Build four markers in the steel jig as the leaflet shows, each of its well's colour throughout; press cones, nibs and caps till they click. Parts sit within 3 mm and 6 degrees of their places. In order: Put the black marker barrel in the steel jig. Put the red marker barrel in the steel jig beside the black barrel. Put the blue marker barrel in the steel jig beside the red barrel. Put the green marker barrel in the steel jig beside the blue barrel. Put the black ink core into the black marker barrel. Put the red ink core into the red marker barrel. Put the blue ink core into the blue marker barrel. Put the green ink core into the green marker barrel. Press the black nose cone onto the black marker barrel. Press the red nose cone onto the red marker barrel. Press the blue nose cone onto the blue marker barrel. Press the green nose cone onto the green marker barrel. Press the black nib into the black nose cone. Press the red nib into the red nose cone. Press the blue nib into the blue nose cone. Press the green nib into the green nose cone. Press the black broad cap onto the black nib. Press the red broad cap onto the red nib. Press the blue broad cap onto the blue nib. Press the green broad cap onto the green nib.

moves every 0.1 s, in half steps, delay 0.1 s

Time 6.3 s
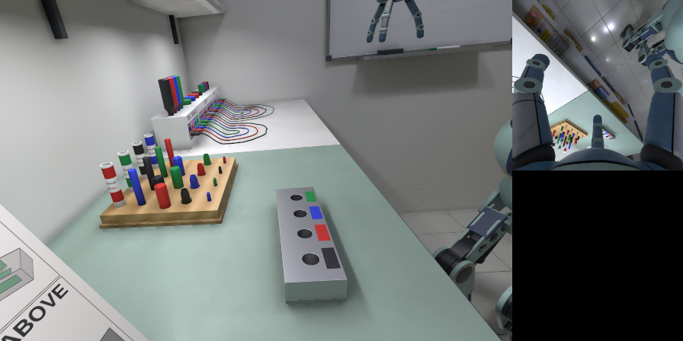C525 R600501473499600500538501407142t500418647i571541647m429541647e660419413

hold
B503501497
B512504488
B525507476
B537511465
B547513455
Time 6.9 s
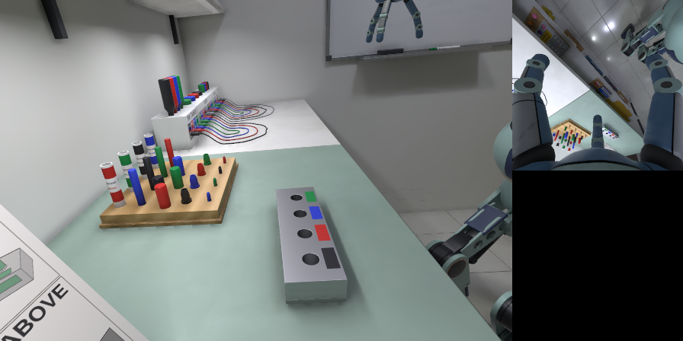C525 R598501473499600500533501406142t500418647i571541647m429541647e657419411

B554515448
B559516444
B561516442
B559515443
B556514446
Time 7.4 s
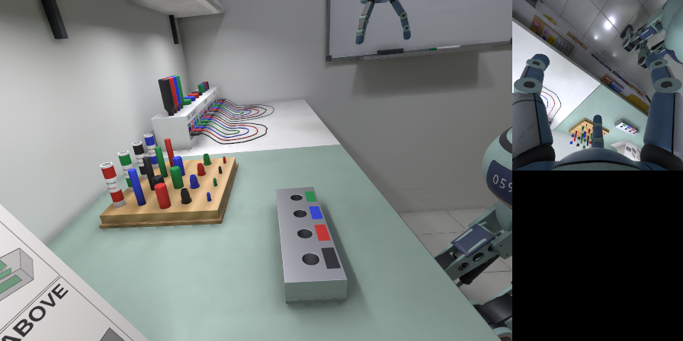C525 R587501469499600501513501401142t500418647i571541647m429541647e633419397

B549513452
B541512459
B531509470
B519506482
hold
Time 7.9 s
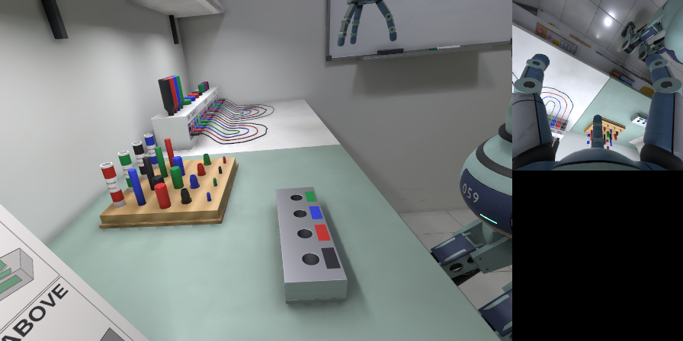C525 R578501468500600501498501400142t500418647i571541647m429541647e610419390

hold
hold
hold
hold
hold
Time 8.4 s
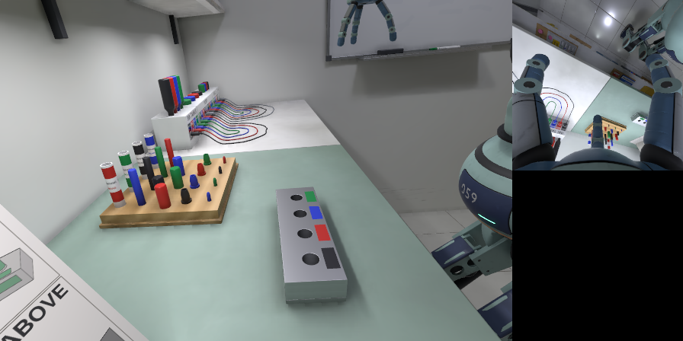C525 R578501469500600501497501400142t500418647i571541647m429541647e609419390

hold
R477500489500502500500t500507500i494497500m506497500
R452500474499504503500t500512500i490494500m510494500
R431508463500504504500t500511500i490494500m510494500
R418518455498506505500t500509499i491495499m509495499
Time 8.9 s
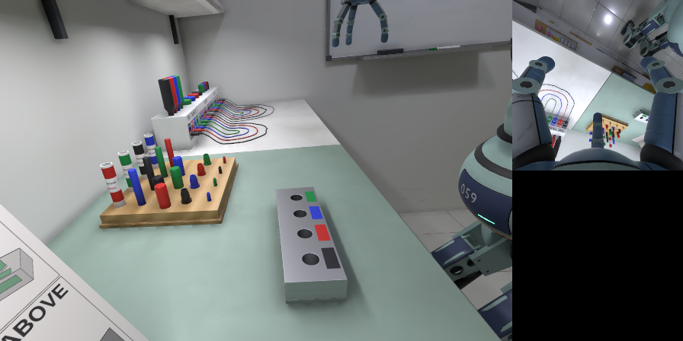C525 R571501465499600501495501400129t500428647i563536647m437536647e609419389

R413522454496508506500t500506500i491495500m509495500
R411522454497508508500t500505500i490495500m510495500
R410520453498510510500t500505500i490494500m510494500
R411520454498510510500t500507500i490494500m510494500
R411522454498510510500t500508500i490494500m510494500
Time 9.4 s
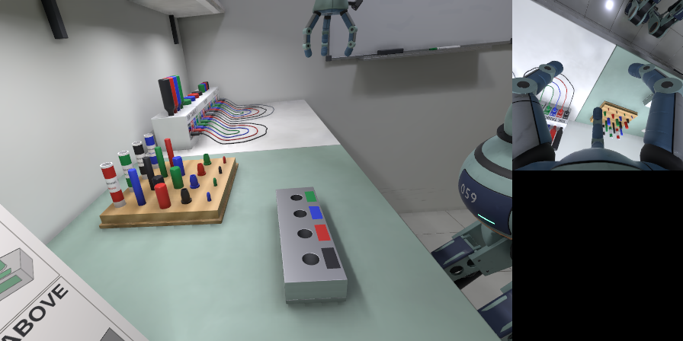C525 R549506454493600499489499401103t500437647i550529647m450529647e605420388

R411524454496512511500t500508500i490494500m510494500
R411522454496512511500t500508500i490494500m510494500
R411522454496512511500t500509500i490494500m510494500
R410522453497512512500t500509500i489494500m511494500
R411522454499512512500t500511500i489494500m511494500
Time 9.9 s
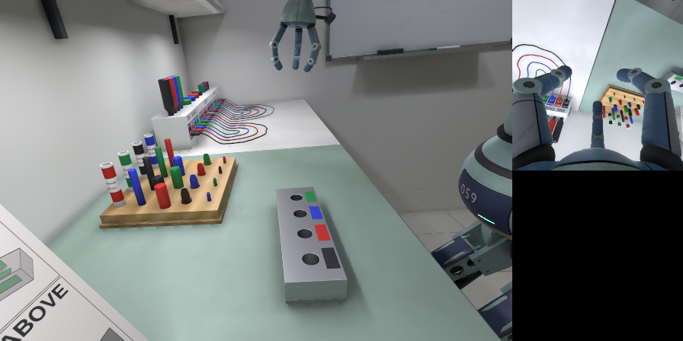C525 R525512441485599498478495402072t500450647i535520647m465520647e597423390

R410522453497512512500t500512500i495497500m505497500
R411522454497512512500t500512500i496497500m504497500
R411524454496512511500t500512500
R413522454496512511500t500506498i489494496m511494496
R410522453497512512500t500504500i499500500m501500500
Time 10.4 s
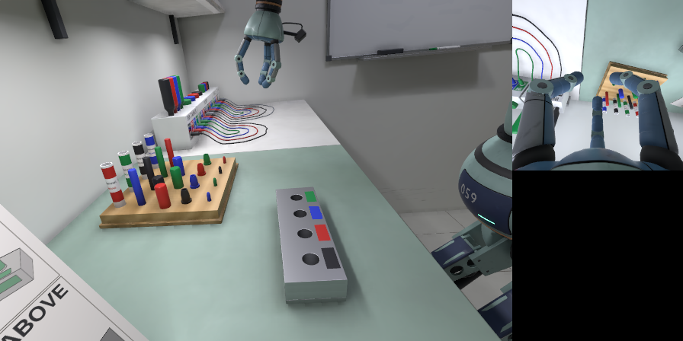C525 R497519427475597498467490406043t500469647i525514647m475514647e587428390

R410522453499512512500t500502500
R411522454498512510500
R411522454496512511500
R411522454498510510500
R408524453498510510500
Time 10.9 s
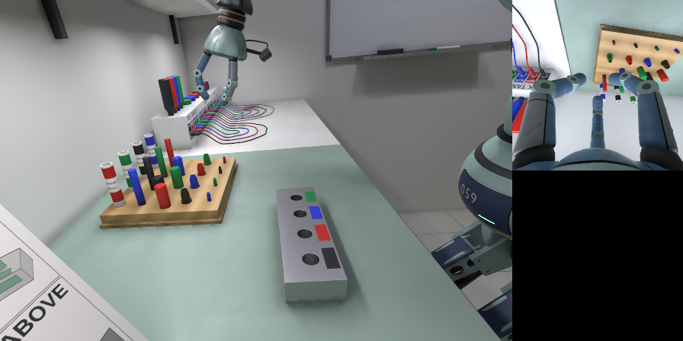C525 R473525414467594500458485410040t500472646i524514647m476514647e573437389

R408524453498508510500
R412522456499508507500
R411522454499508507500
R411524454499506507500
R415524457498504505500
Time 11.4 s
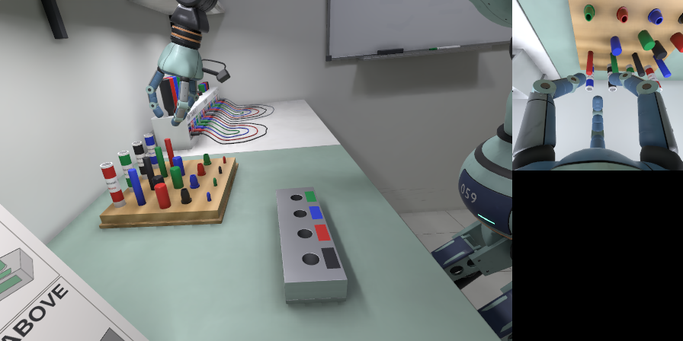C525 R448531401461592501452481414040t500472646i524514647m476514647e557452386

R418522460
R439520470
R459520480
R480514492
R493508499
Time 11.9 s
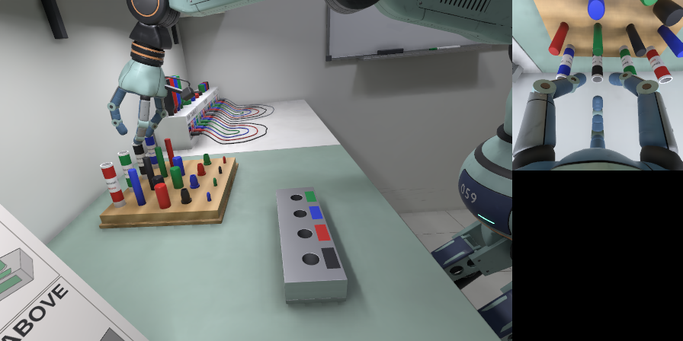C525 R432536392460592501452480415040t500472646i524514647m476514647e543478383

hold
hold
R500500500
hold
hold
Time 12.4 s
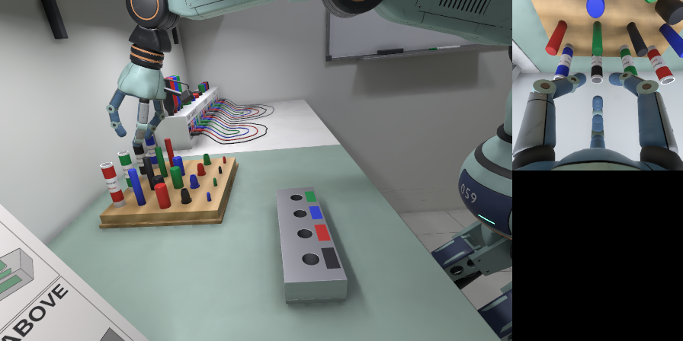C525 R431537392460591501452480415040t500472646i524514647m476514647e543479383

R498524501t500504500i495497500m505497500
R499546503
R499548503t500504500i495497500m505497500
R500534500501500502500t500504501i495497500m505497500
R500520500t500504501i495497500m505497500
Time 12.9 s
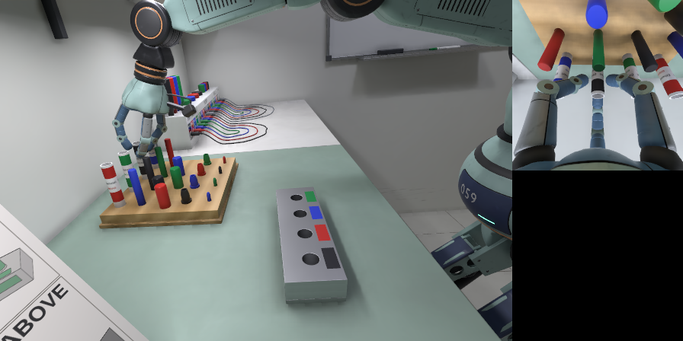C525 R431544393460591501452480415031t500476646i520512647m480512647e543481383

Rt500505500i495497500m505497500
Rt500506500i495497500m505497500
Rt500506500i495497500m505497500
Rt500502499i498499499m502499499
Rt500504497i494496496m506496496
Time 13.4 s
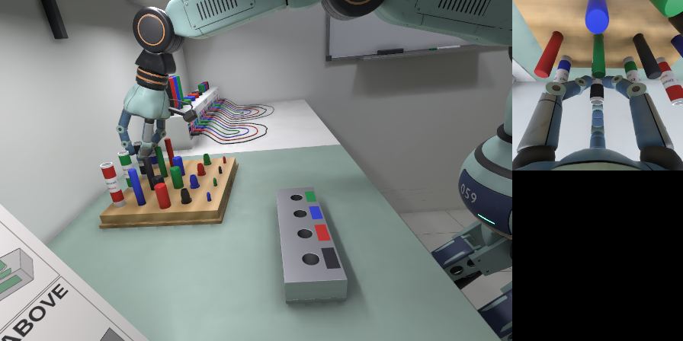C525 R431546393459591501452480415018t500482648i514509648m486508648e543481383

Rt500507496i490493494m510494494
R500496500t500510495i488492493m512493493
R500476500i489493494m511494494
R502454499
R508434494t500509496m510494495
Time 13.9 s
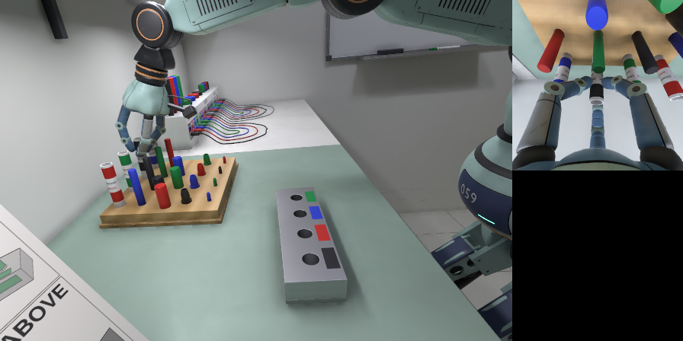C525 R431543393459591501452480415015t500483646i513508647m488508646e543480383

R519426489500500504500m509494495
R536434478500500509500
R551448468500500513500
R565460459500500504500
R577470452500500491500
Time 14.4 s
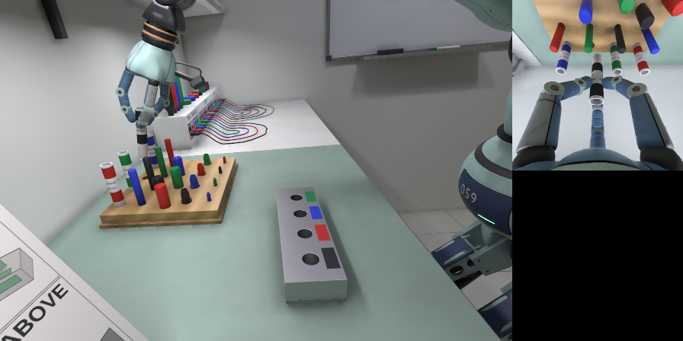C525 R440526387452588501454476415015t500483646i513508647m488507646e553458380

R580484445500500482500i490492494
R582494444500500482500
R582502440499500485500
R581506438499500489500
R578510437
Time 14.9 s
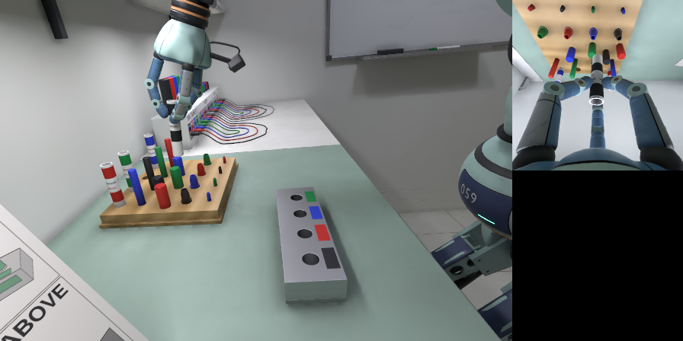C525 R462524372463593501451481415015t500483646i513508647m488507646e567441374

R575514435499500494500
R574516433501500493500
R573516431501500493500
R571514427i490491494
R566514426499500494500
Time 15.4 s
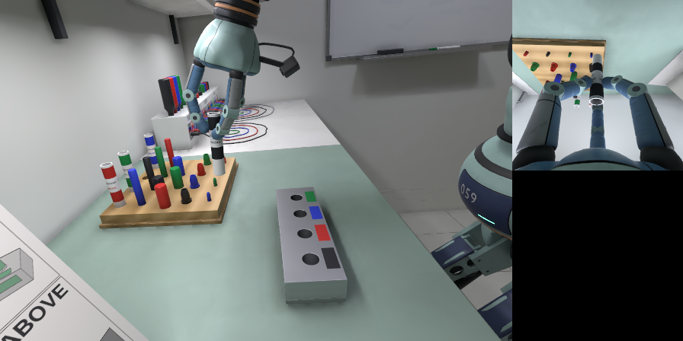C525 R483528353466594502450484415015t500483646i513508647m488507646e579431368

R563514425
R564514422
R562514421498498496500
R561514419
R555514422500500496500
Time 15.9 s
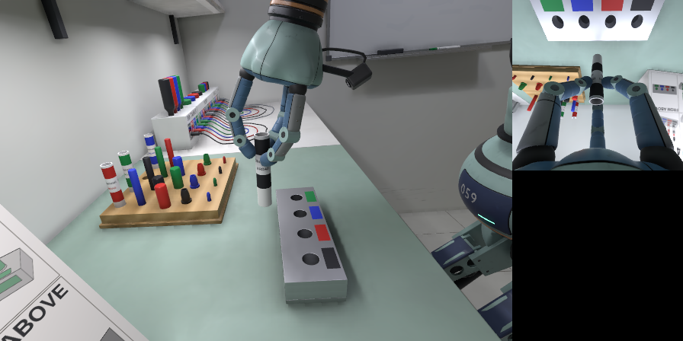C525 R501531332469595501450485415015t500482646i513507647m488507646e587427363

R554514425m508495496
R544516439
R529516459
R515512480
R505508491
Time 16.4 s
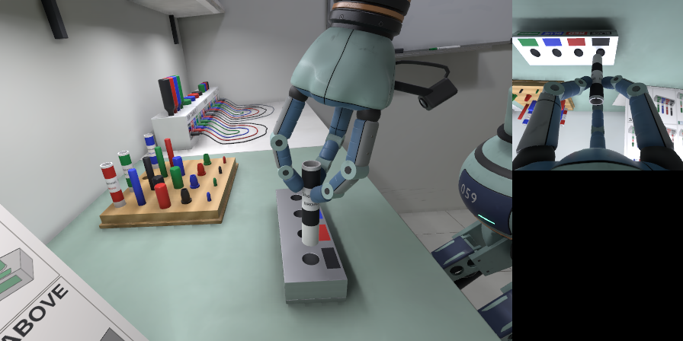C525 R512535316470596502450486415015t500483646i513507647m488507646e589427357

hold
R500502500
hold
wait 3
R498506501i490490493m507495497
R497510499
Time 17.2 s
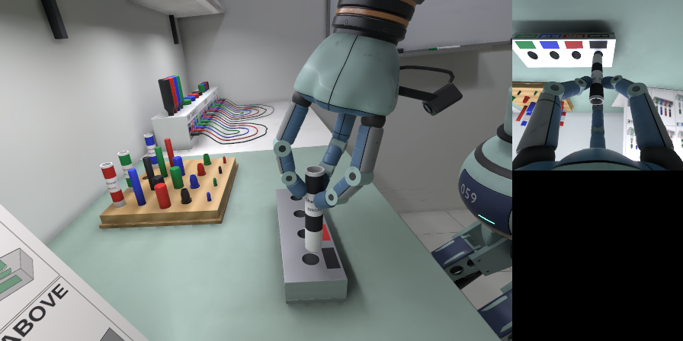C525 R512536315471596501450486415015t500482646i513507647m488507646e588427357

R497512499
R497510499
R497510499
R497510499
R499510498
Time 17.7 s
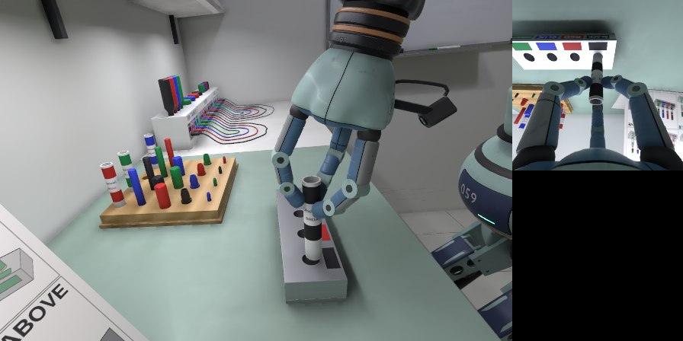C525 R512539315471596501450486415015t500482647i513507646m488507646e587429356

R500512500
R500512500
R500500500
hold
hold
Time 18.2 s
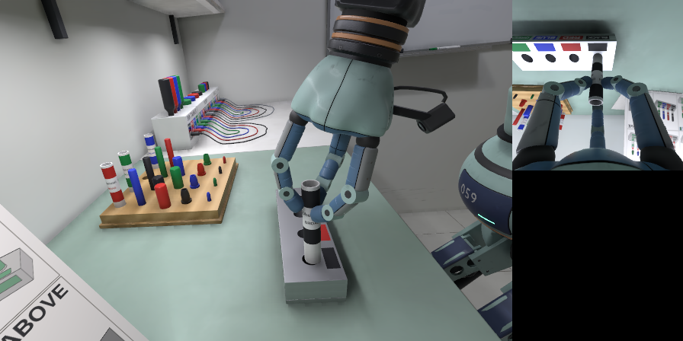C525 R511540315471596501450486415015t500482646i513507646m488507646e586429355

hold
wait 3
R501498502
R502496504
R501500502i491491494m506494496
R500506500
